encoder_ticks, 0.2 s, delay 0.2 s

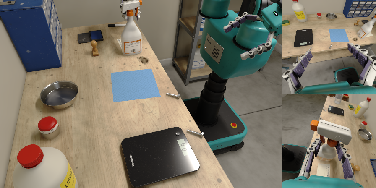R joints 10 33 133 55 97 84, 561 -56 201, 2 82 -57, 100 -1 2, 47. L joints 70 -14 128 53 85 110, 325 386 264, 78 -19 -59, -7 -97 23, 116. Torso joints 228. Camera 776 891 615, -19 -70 -69, -96 27 0
2157,2424,3563,2675,3147,3004,47,2843,1894,3506,2656,3015,3303,116,228

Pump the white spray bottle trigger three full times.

2157,2415,3565,2673,3151,3010,71,2844,1894,3506,2656,3016,3302,116,228
